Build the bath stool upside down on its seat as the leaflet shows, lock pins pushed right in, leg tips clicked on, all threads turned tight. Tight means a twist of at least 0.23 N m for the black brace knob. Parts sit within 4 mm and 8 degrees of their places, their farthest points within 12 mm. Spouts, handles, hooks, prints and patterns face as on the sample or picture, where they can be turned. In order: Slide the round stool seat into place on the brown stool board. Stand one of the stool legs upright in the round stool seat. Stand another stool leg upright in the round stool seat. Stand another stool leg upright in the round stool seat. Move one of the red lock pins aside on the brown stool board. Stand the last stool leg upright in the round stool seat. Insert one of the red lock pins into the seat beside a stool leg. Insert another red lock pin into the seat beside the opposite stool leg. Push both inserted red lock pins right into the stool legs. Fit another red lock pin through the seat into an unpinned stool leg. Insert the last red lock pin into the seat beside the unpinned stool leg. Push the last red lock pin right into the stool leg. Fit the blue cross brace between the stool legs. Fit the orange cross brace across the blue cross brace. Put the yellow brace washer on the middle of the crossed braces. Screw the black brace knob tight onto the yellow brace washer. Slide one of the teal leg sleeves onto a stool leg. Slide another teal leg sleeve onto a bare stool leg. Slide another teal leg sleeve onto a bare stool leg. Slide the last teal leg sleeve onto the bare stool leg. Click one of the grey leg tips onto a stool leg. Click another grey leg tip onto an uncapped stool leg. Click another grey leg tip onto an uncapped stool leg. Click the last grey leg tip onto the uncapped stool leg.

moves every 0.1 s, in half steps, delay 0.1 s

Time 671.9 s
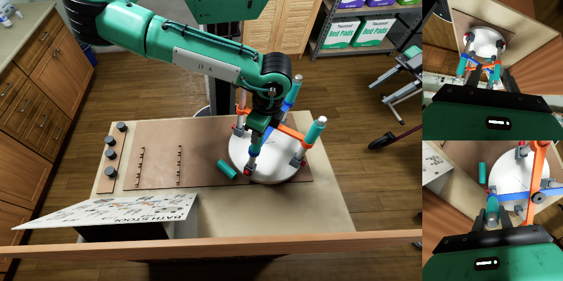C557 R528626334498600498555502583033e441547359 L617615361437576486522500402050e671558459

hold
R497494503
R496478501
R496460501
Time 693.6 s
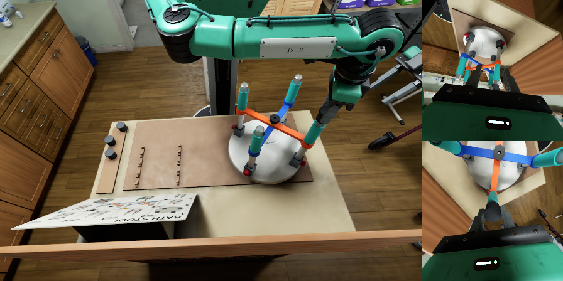C557 R571612341499600499532501595037e481563365 L617615361437576486522500402050e671558459

R497522503
R496526501
R498528500
R496534501
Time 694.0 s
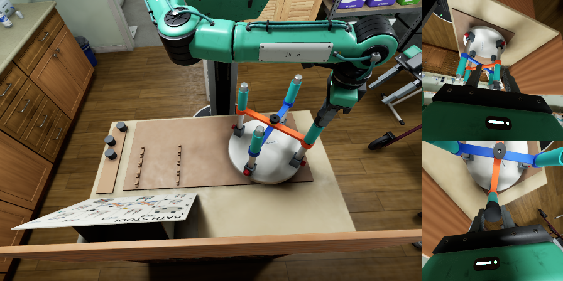C557 R571615341499600499532501595037e481565366 L617614361437577486522500402050e671558459

R496538501
R496538501
R498542500
hold
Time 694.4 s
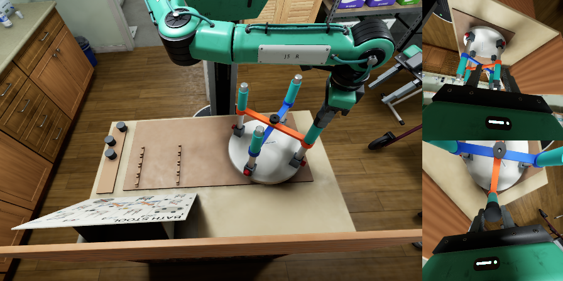C557 R571616341500600498532502595037e481566366 L617614362437577486522500402050e671558458

hold
R496532499
R496520501
R496510501e502496500
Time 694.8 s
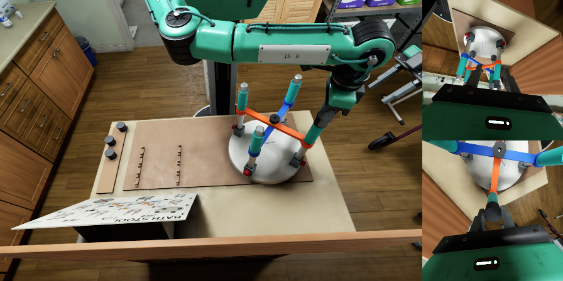C557 R572616341500600498532502595037e482566366 L617615361437577486522500402050e671558458

R496498501
R495496503
hold
hold
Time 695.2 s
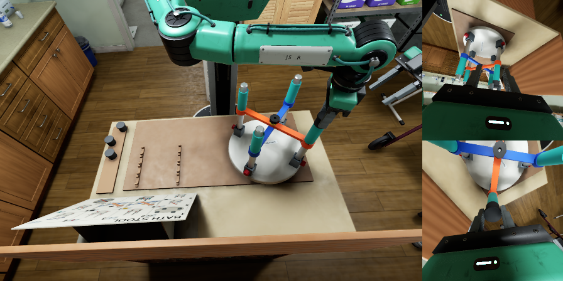C557 R572616340499600499532501595037e481565366 L617615361437576486522500402050e671558459

hold
R497494503500500502500
hold
hold
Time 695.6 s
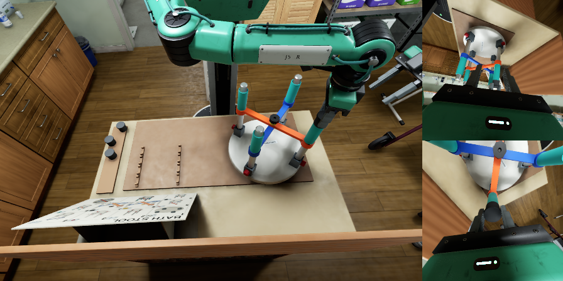C557 R571616341499600499532501595037e481565365 L617614361437576486522500402050e671558459

hold
R497496503500500500517
hold
hold
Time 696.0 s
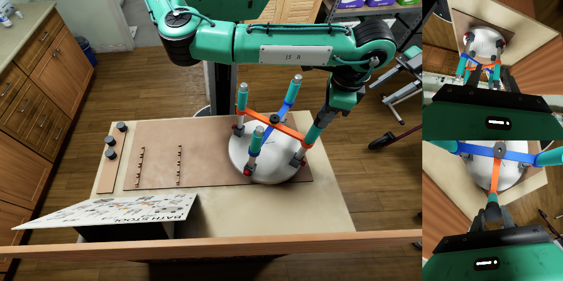C557 R571616340499600499532501595048e481565366 L617614361437576486522500402050e671558459

R497498503
R497490503
R496474501
R482458502
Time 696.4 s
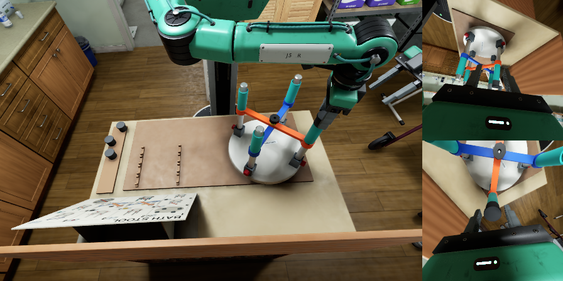C557 R571614341499600499532501595054e481565366 L617615361437576486522500402050e671558459

R456450505
R420452503500502500500
R387464503
R365474504500504500500e373496478
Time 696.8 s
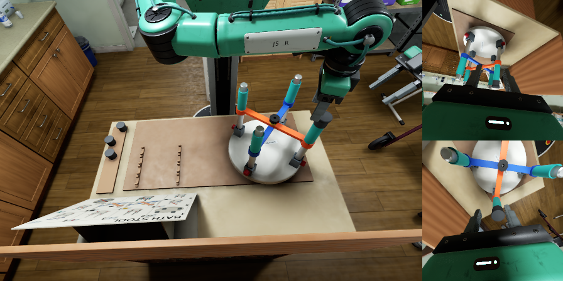C557 R560605341499600499533501594054e472561362 L617615361437576486522500402050e671558459

R357478506
R358482508
R359490514502502501500
R358502518502504501500
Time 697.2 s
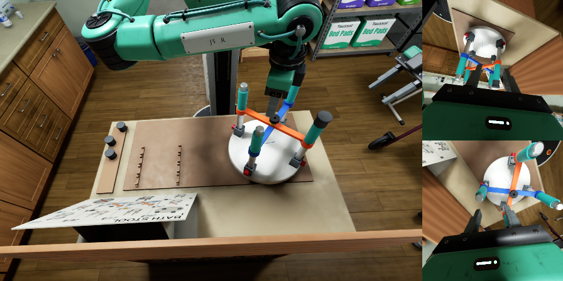C557 R531601341500600499534502594054e444561359 L617614361437576486522500402050e671558459

R360514524500504502500e366512527
R362528532500504502500
R367540537
R372550542502502500500
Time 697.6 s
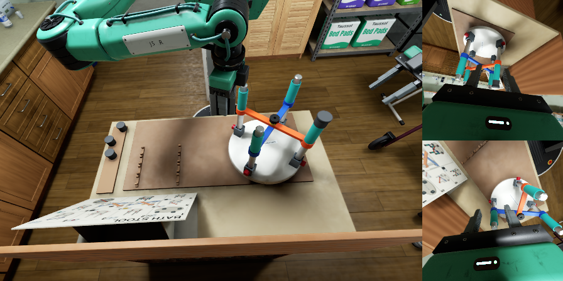C557 R503605346499600499537502593054e416564365 L617614361437576486522500402050e671558459

R378558547502504500500
R380564550
R384566549500502502500
R384566549500504502500e400508586
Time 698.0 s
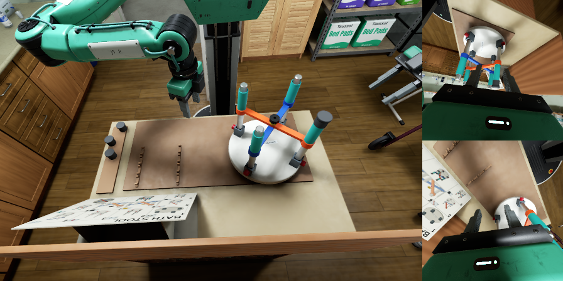C557 R477617356500600499539501592054e390571379 L617615361437576486522500402050e671558459

R384564549
R384564549500504500500
R384564549
R384564549500502500500
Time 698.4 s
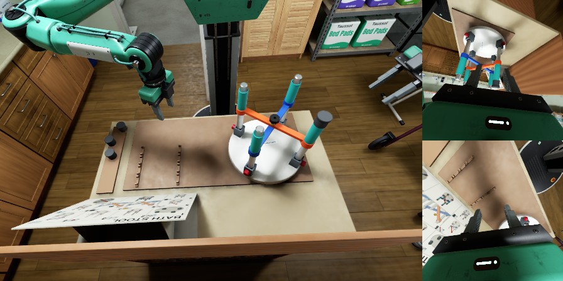C557 R453631366499600499541501591054e369572399 L617614361437576486522500402050e671558459

R386564548500502500500
R386564548500504500500
R386564547
R386564547500504502500
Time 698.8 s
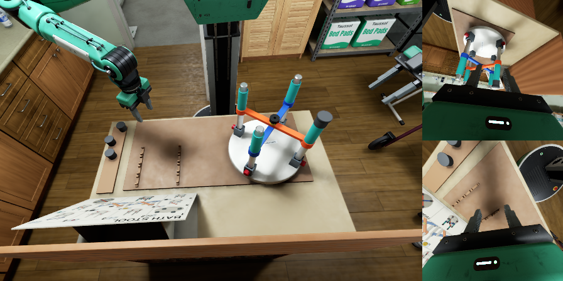C557 R429646376499600500543501590054e355568424 L617614361437576486522500402050e671558459

R386564547
R386566547500504500500
R388564546
R395562542500502500500
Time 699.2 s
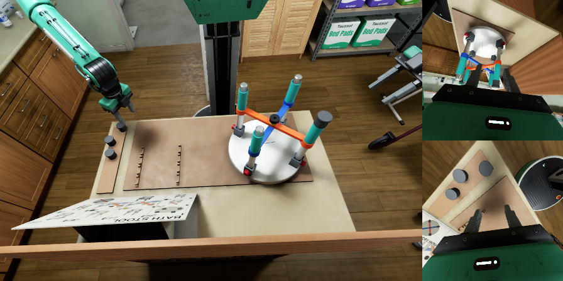C557 R404660385499600500545500589054e349559443 L617614361437577486522500402050e671558459

R406564537500502500500
R434558526
R466548514500502502500
R491530504
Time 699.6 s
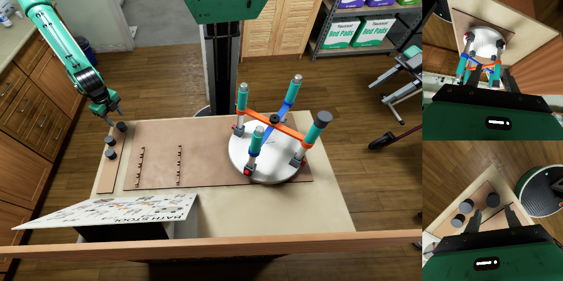C557 R387673392499600500546500589054e348555450 L617614361437577486522500402050e671558458

R500514502
hold
hold
R500498502
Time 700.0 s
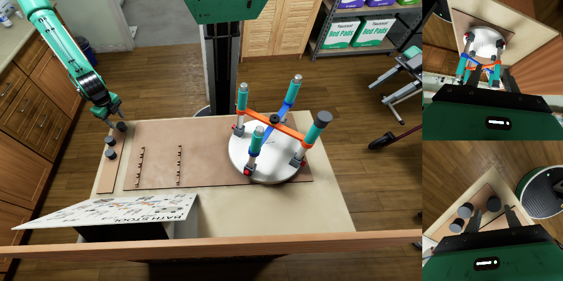C557 R387676392499600500546500589054e348557448 L617614361437577486522500402050e671558458

hold
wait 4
R502500501
hold
R502500501
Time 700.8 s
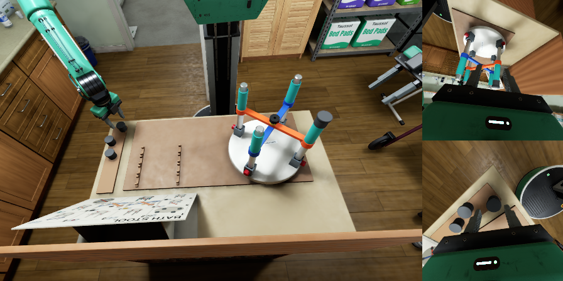C557 R387676392499600500546500589054e348557448 L617614361437577486522500402050e671558458

hold
hold
R497506505
R496518507
R498530507
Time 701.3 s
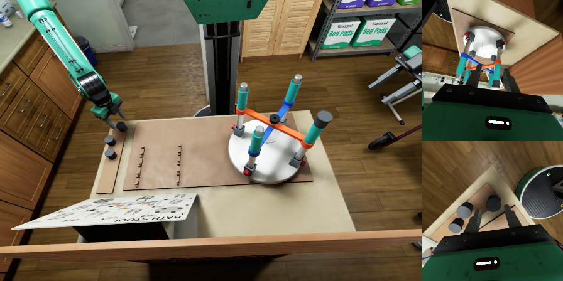C557 R387676393499600500546500589054e348557447 L617614361437577486522500402050e671558458

R499538504
R499536504
R499526504
R499512502
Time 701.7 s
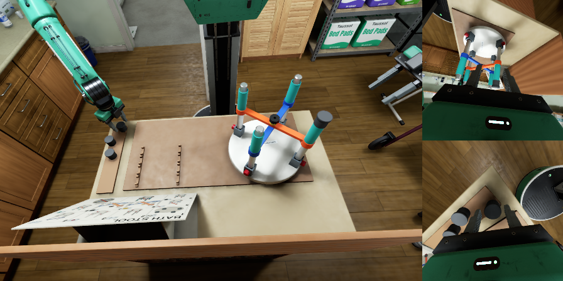C557 R387684393499600501546500589054e349561444 L617614361437577486522500402050e671558458

hold
R500500502
hold
hold
hold
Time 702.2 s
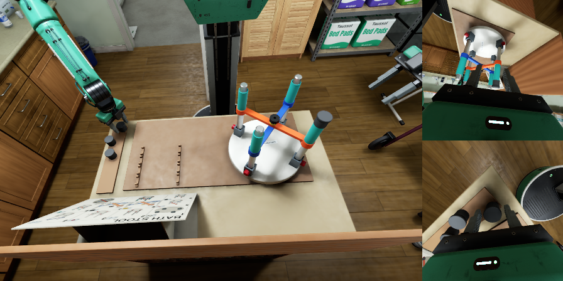C557 R387686394499600500546500589054e349562444 L617614361437577486522500402050e671558459

R500498502500500498460
R500498502500500498460
R499498502500500500460
R498498500500500500490
R500490500500500500490
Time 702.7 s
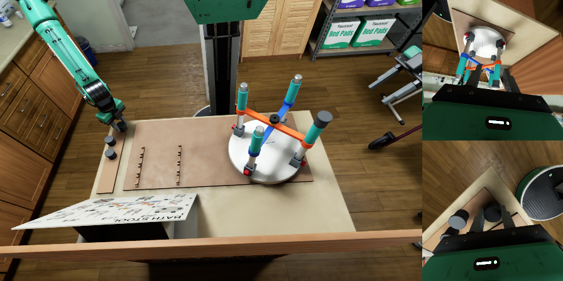C557 R387686394499600500546500589036e349562444 L617614361437577486522500402050e671558458

R500474502500500500490
R514454499500500500490
R537434491
R569424481500498500500
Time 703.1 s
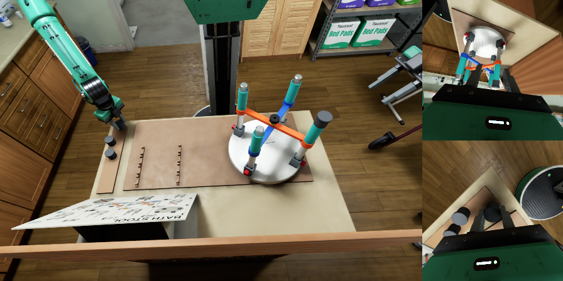C557 R388681393499600501546500589035e348559446 L617614361437577486522500402050e671558458

R595424475
R610428469500496500500
R616430468e514530439
R614432468500496500500
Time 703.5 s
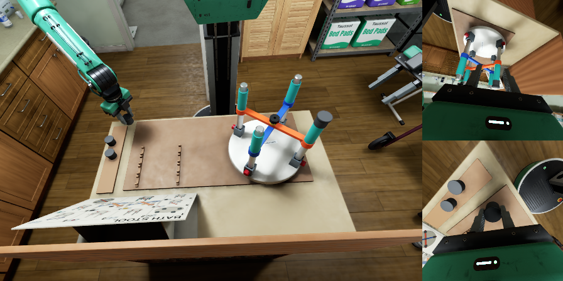C557 R406665388499600500545500589035e349561443 L617614361437577486522500402050e671558458

R613430466500496500500
R616432468
R615430466500498500500
R615430466500496500500
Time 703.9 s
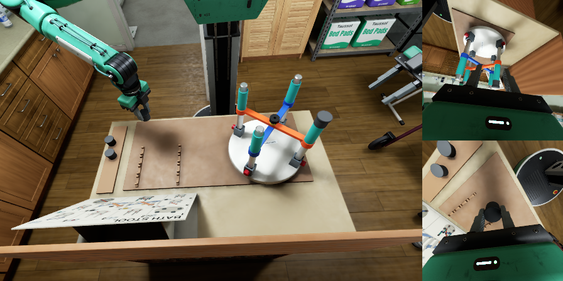C557 R430651380499600500543500590035e354568426 L617614361437577486522500402050e671558458

R613430466
R613430466500498500500e575516385
R613430466500496500500
R615430466
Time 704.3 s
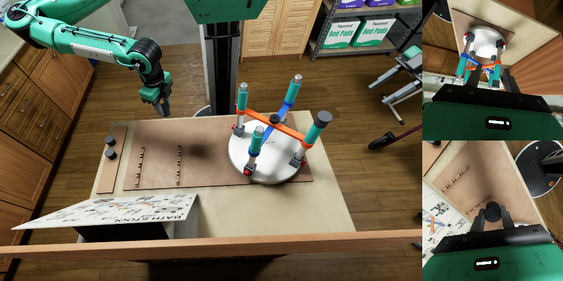C557 R455636372498600500541500591035e367574403 L617615361437577486522500402050e671558459

R613432466501496498500
R613430466
R615430466500498498500
R617434473498498500500e616472420
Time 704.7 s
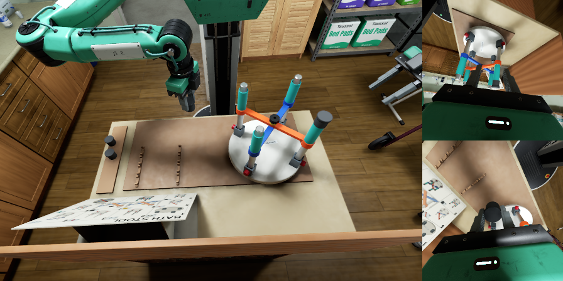C557 R479621365499600501539500592035e388574381 L617615361437577486522500402050e671558459

R619438483498496500500
R623442497
R626448508500496498500e626452451
R625456523e626444461
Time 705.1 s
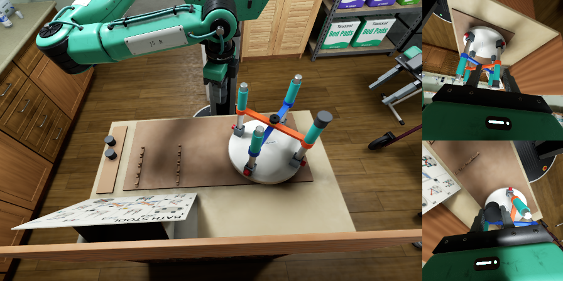C557 R505608360498600500537501593035e414568366 L617615361437577486522500402050e671558459

R624464537500496498500e629458472
R623474550e630478483
R620480559500498498500
R617484566500496500500
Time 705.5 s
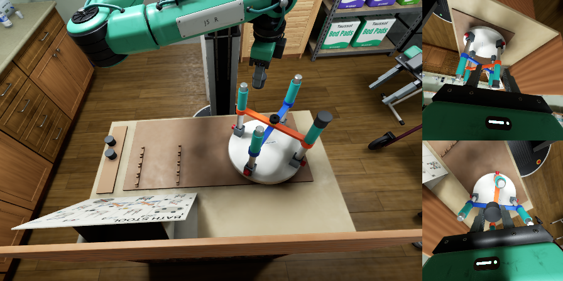C557 R532600367498600500535501594035e441559359 L617615361437577486522500402050e671558459

R618484568
R604490563
R583500552500498498500
R554514534
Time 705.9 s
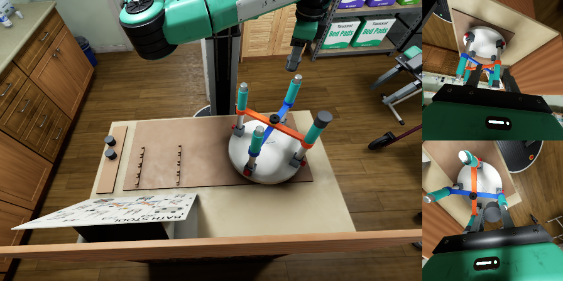C557 R557598381497600500533501594035e468556361 L617615361437576486522500402050e671558459

R524526515
R505524505
R497514503
R497504503
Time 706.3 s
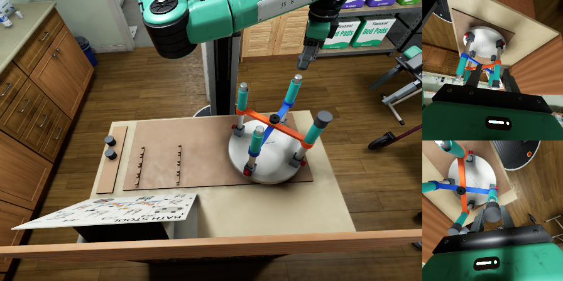C557 R565602385498600500532501595035e475559363 L617615361437577486522500402050e671558459

hold
hold
hold
hold
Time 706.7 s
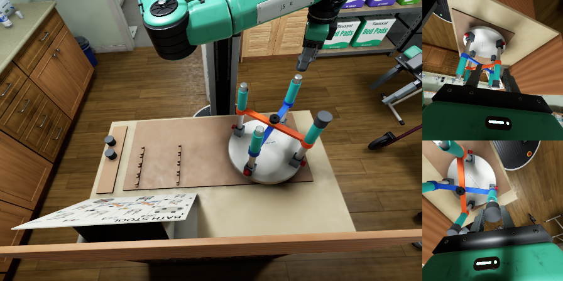C557 R565603385498600500532501595035e475559363 L617615361437576486522500402050e671558459

hold
hold
hold
R495498503
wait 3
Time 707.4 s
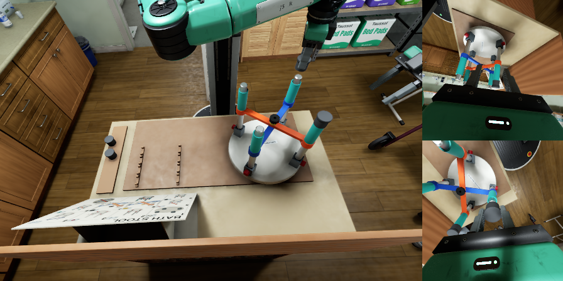C557 R565603385498600500532501595035e475559363 L617615361437576486522500402050e671558459

R498506500
R498516500500500498500
R498524500
R500526500498500499500
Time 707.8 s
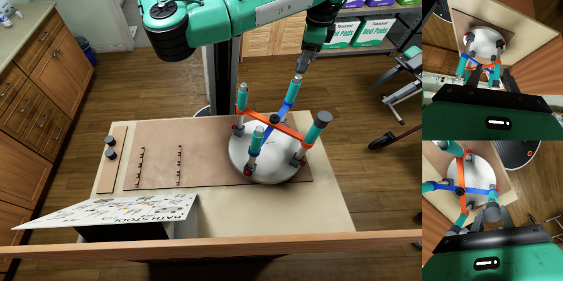C557 R565605385499600500532501595035e475560363 L617615361437576486522500402050e671558459

R500526500498500499500
R498524500e498508500
R496522501
R496518501
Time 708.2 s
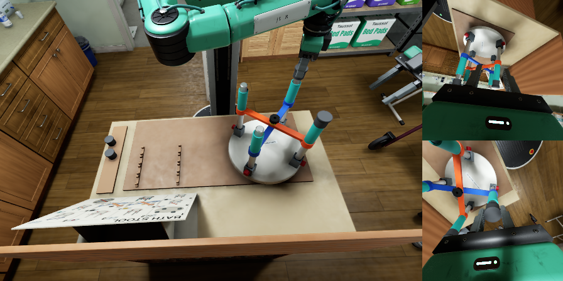C557 R565611384499600499532501595035e474563363 L617614361437576486522500402050e671558459

R497520503
R499522502
R499526502
R499526502
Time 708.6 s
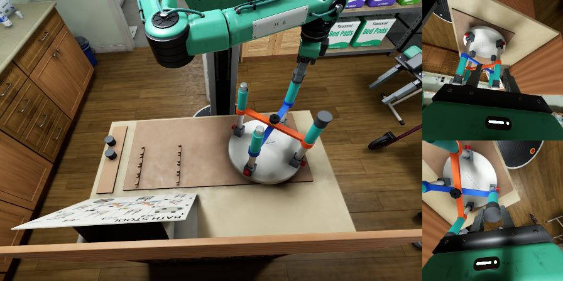C557 R565615384500600499532501595035e474565363 L617614361437577486522500402050e671558459

R496532501
R496534501
R496536501
R498540500
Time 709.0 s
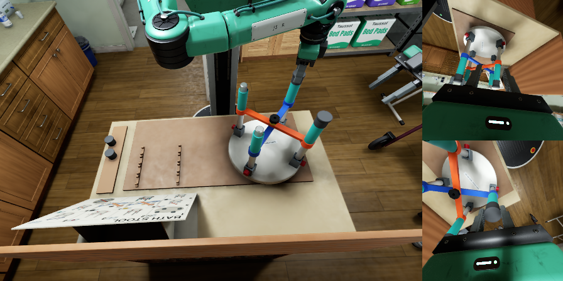C557 R565616385500600498532501595035e474566364 L617614361437577486522500402050e671558458

R498542499
R496540499
R496530499
R496518501
